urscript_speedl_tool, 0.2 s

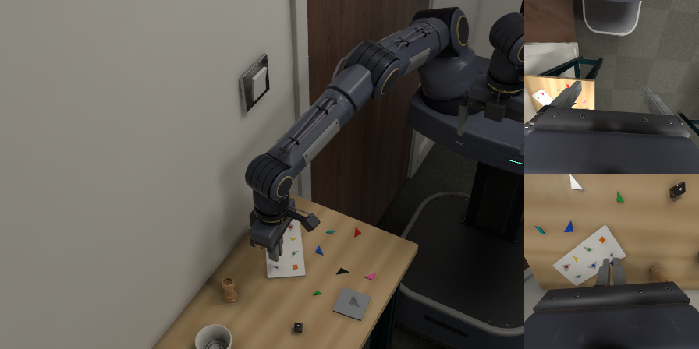R -45 1079 843, 0 100 0, -46 0 -89, 6. L 384 872 938, 0 100 0, 85 0 -53, 110. Camera 1133, -5 71 70, 100 7 0

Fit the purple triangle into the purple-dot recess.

speedl(in_tool([0.000, 0.000, 0.000, 0.00, 0.00, 0.00]), a=5) # right
rq_move(240) # right
speedl(in_tool([0.000, 0.000, 0.000, 0.00, 0.00, 0.00]), a=5) # left
rq_move(0) # left
